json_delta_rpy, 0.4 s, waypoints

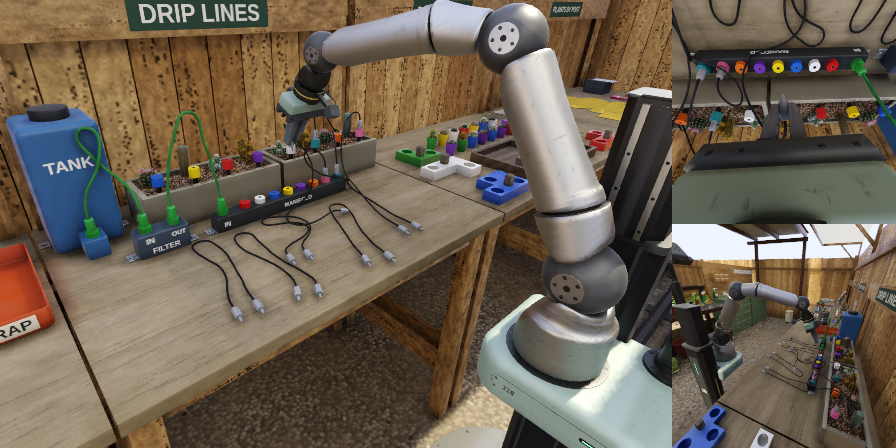R 136 -648 196, 4 -46 -89, 100 8 1, 12. Camera 695 148 495, -58 -66 -48, -75 66 2

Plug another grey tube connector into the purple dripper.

{"arm": {"position": {"x": 13.0, "y": -97.4, "z": -12.7}, "rotation": {"roll": -21.0, "pitch": -1.1, "yaw": 1.0}, "grip": 0.00}}
